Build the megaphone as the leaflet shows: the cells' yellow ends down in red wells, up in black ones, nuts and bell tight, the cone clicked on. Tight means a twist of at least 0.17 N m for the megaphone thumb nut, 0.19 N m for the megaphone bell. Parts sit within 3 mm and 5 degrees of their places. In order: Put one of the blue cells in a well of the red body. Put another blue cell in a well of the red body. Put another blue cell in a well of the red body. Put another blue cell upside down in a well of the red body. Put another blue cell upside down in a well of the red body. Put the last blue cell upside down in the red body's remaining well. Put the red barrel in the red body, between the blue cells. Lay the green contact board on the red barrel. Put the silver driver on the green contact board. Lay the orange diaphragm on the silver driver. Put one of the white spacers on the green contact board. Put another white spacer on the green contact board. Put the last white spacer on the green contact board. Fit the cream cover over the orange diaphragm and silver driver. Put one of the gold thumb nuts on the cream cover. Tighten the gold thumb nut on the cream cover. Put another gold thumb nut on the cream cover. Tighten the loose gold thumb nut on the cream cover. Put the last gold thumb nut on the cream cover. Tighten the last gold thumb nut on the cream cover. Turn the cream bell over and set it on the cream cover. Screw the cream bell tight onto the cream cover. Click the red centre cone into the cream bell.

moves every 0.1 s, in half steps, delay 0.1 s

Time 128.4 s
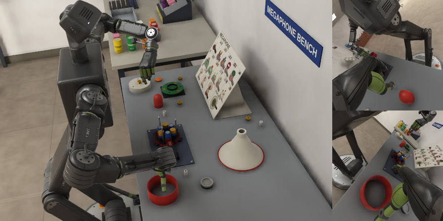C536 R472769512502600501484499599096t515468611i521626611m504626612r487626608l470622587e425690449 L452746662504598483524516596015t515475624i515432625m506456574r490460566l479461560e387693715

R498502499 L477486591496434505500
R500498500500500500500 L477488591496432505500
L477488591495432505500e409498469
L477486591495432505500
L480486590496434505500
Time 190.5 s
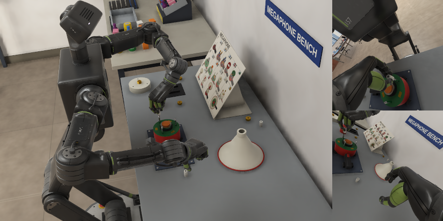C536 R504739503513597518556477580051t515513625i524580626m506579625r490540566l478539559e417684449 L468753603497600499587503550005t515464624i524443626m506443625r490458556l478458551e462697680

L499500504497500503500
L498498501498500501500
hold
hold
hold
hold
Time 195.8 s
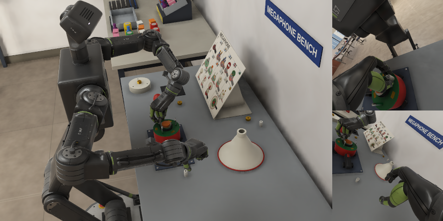C536 R504739503513597518556477580051t515513625i524580626m506579625r490540566l478539559e417684449 L468766603495600497587506550019t515471624i524437625m507437625r490458558l478459553e462705679

L498496501l501501503
L498478501l500500503
L499460502t500499500r500500502l500500502
L499450502r500500502
L498450501r500500502
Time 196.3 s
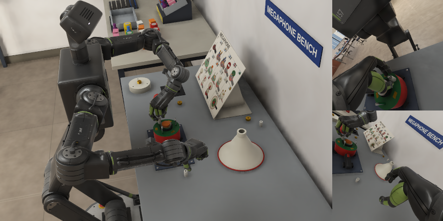C536 R504739503513597518556477580051t515513625i524580626m506579625r490540566l478539559e417684449 L468761603495600496587506550019t515471624i524436625m507436625r490460563l478460558e462702680

L498466501r500500502l501500501
Lr500500502
Ll501500501
hold
hold
R492514523496494501500t500505500i500495500m500495500 L489494532498482501500e473490538
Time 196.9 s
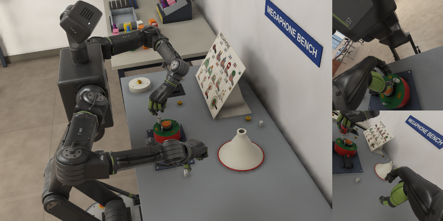C536 R504739503513597518556477580051t515513625i524580626m506579625r490540566l478539559e417684449 L468755603495600497587506550019t515470624i524436625m507436625r490460566l479461559e462701680

R487534546493490504500 L480490567496464501500
R481552571488486507500t500505500i500494500m500495500 L473484600496450501500
R477564583486482506500t500505500i500495500m500495500 L468484618496440501500
R477570585486480506500t500501500i500498500m500499500 L467482622494434500500e339484603
R478574581486480506500t500506499i499496499m500497499r500500499 L467480622494434500500
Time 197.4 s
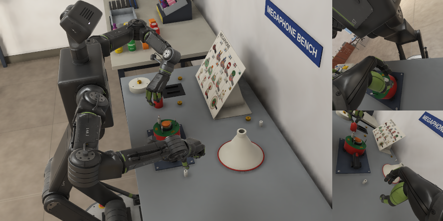C536 R500753519507599510546488588037t515520625i524572626m506572625r490540566l478539559e431691450 L462752626497600491559509580019t515470624i524436625m507436625r490460566l479461559e430697708

R481578571486482506500t500501500i500499500m500499500r500500501 L467480620496434501500
R484578558488486505500t500506499i500496500m500497500r500500499 L467482620495434503500
R491566535493492502500t500511498i500495499m500495499r500500497l501500497 L467482620495436503500
R494552515t499500500i500501500m500500501r499500500l501500500 L467482622496434501500
R495528503m500502500r500500501l500500501 L467482622496434501500e355486477
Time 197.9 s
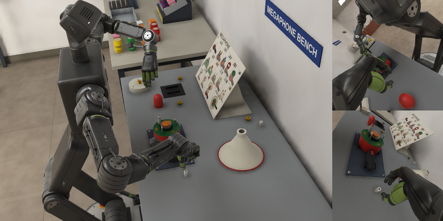C536 R496773534501600501535499594023t515529623i524567625m506568624r490540564l479539558e445703455 L454748658503599485501515599019t515470624i524436625m507436625r490460566l479461559e383693714

Rt500494501r500500502 L467480620496436501500e372494467
Rm500501500 L467480620496434501500
L467482620496434501500
R501498498500498500500 L470484616495436503500
L472484611495440503500
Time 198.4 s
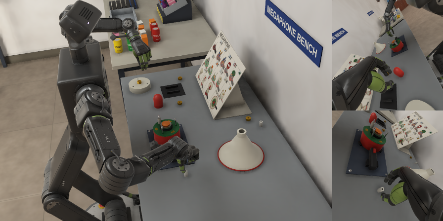C536 R496775534501600501535499594033t515523624i524571626m506571625r490540566l478539559e445703455 L445743690513598485443520580019t515470624i524436625m507436625r490460566l479461559e355691704

L477486591498450501500
L485488564498464499500
L492494531500482500500
L498498508
hold
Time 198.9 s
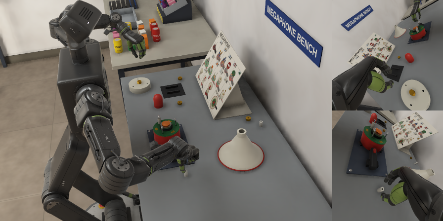C536 R496775534501600501534499594033t515523624i524571626m506571625r490540566l478539559e445703455 L441740708517598487420521555019t515470624i524436625m507436625r490460566l479461559e349690699

hold
hold
R500500500
L501498496
L504498495
hold
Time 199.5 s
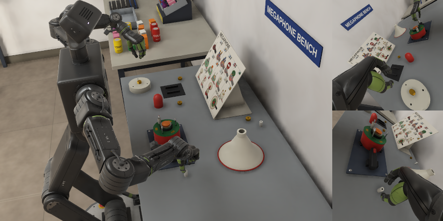C536 R496775534501600501534499594033t515523624i524571626m506571625r490540566l478539559e445703455 L441740708517598487420521556019t515470624i524436625m507436625r490460566l479461559e349690699

hold
hold
R500514500500502500500t500505500i500495500m500495500
R500530500
R500534500t500505500i500494500m500495500
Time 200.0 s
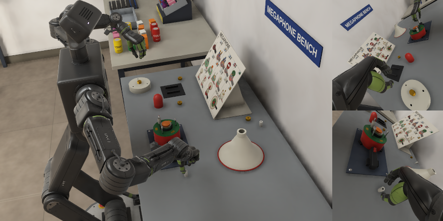C536 R496779534501600501535499594025t515527624i524567626m506567625r490540566l478539559e446704455 L441740708517598487420521556019t515470624i524436625m507436625r490460566l479461559e349690700

R500530500t500504500i500494500m500495500
R501518498t500504500i500494500m500495500
Rt500504500i500494500m500495500
Rt500504500i500494500m500495500
Rt500504500i500494500m500495500
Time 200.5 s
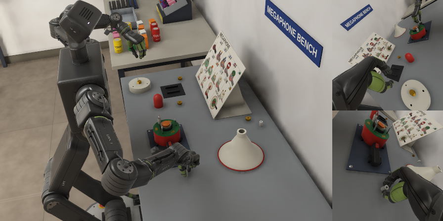C536 R496783534501600501535499594011t515533624i524558626m506560625r490540566l478539559e446706456 L441740708517598487420521556019t515470624i524436625m507436625r490460566l479461559e349690700

Rt500504500i500494500m500495500
Rt499500500i500498500m500494500
R500500500t500504499i499497499m500498499
Rt501510497i499496498m500498498r500500498l501500498
Ri499496498r500500497
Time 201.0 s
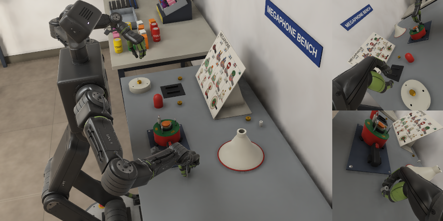C536 R496783534501600501535499594007t515533625i524555626m506556626r490540565l479539559e446706456 L441740708517598487420521556019t515470624i524436625m507436625r490460566l479461559e349690700

Rm500497498r500500497l501500497
Rr500500497
Rr500500497l501500498
R500494500r500500497l500500498
R501474498t502509497i499495498r500500497l500500498
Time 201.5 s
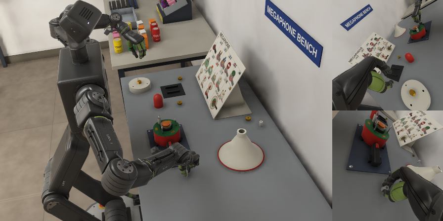C536 R496782534501600501535499594006t515535624i524555626m507557625r490540561l479539555e446706456 L441740708517598487420521556019t515470624i524436625m507436625r490460566l479461559e349690700

R500450500l500500498
R498430514m499496498r500501497l500501498
R495420532500498500500i498495498l500501498
R492424560500496500500t502509497
R489436586500496500500i498494498r499501499l500501499e556518530
